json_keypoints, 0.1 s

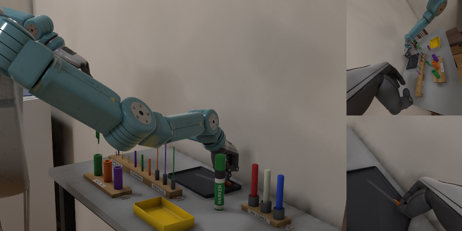R 671 -170 801, 5 1 -100, 98 18 5, 0, tips 15 38 124, 16 55 125, 6 44 69. L 413 217 1009, 7 -8 -99, -67 74 -10, 5, tips 18 -32 106, 18 -61 108, 6 -44 75. Base. Camera -284 -1341 1384, 54 80 -26, 83 -55 1
{"right": {"points": [665.3, -171.3, 920.5, 661.5, -171.7, 800.1, 681.2, -168.2, 801.2], "thumb": [15.2, 38.2, 123.9], "index": [16.4, 54.5, 125.3], "middle": [6.3, 43.9, 69.2]}, "left": {"points": [404.6, 226.1, 1128.0, 404.5, 225.9, 1007.4, 421.3, 207.5, 1010.0], "thumb": [17.8, -32.3, 106.4], "index": [17.9, -61.1, 107.9], "middle": [6.2, -43.6, 74.5]}, "base": [0.0, 0.0, 0.000]}

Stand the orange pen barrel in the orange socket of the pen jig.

{"right": {"points": [665.4, -171.3, 925.5, 661.5, -171.7, 805.1, 681.2, -168.2, 806.2], "thumb": [16.1, 44.4, 122.1], "index": [17.4, 48.7, 123.3], "middle": [6.3, 43.9, 67.4]}, "left": {"points": [404.6, 226.1, 1133.0, 404.4, 226.1, 1012.4, 421.4, 207.3, 1015.0], "thumb": [17.6, -32.1, 106.6], "index": [18.1, -61.0, 107.7], "middle": [6.2, -44.2, 74.4]}, "base": [-0.1, 0.2, 0.000]}
